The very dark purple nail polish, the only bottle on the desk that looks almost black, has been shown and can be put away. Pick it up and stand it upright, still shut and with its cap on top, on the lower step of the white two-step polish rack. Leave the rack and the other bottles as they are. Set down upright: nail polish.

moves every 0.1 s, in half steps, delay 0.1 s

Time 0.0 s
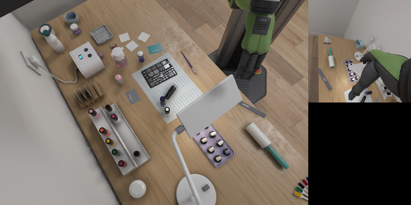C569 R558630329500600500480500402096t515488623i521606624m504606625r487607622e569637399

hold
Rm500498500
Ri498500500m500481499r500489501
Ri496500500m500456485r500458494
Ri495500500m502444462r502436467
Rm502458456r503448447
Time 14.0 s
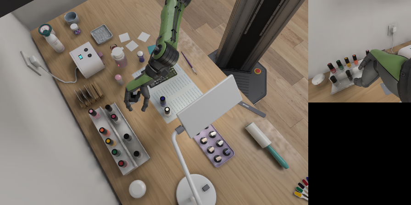C569 R470674308494571430400496504019t515523624i515571625m507544574r490540566e512645414

hold
hold
hold
hold
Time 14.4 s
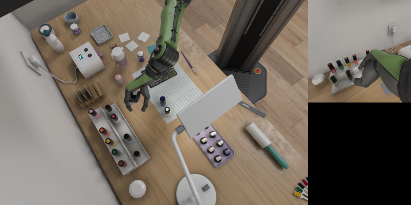C569 R470674308494571430400496504019t515523624i515571625m506544574r490540566e512645414

hold
hold
hold
hold
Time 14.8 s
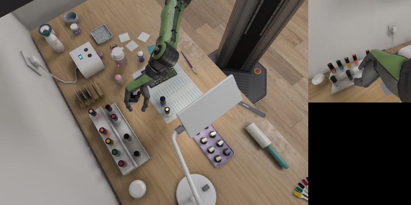C569 R470674308494571430400496504019t515523624i515571625m506544574r490540566e512645414

done
